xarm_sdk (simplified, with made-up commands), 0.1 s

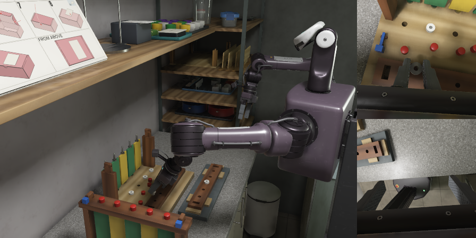R 440 -344 232, 5 29 -96, 11 -95 -28, 110. L 568 249 88, 57 19 -80, 32 -95 0, 21. Base. Camera -130 1121 828, 51 -78 -37, -84 -55 0
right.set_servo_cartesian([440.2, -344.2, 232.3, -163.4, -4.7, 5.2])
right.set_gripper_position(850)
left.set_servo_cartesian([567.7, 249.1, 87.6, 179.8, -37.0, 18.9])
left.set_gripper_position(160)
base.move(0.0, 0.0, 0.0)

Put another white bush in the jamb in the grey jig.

right.set_servo_cartesian([440.2, -344.2, 232.2, -163.4, -4.7, 5.2])
left.set_servo_cartesian([526.9, 218.6, 90.1, 180.3, -36.7, 19.6])
left.set_gripper_position(1)
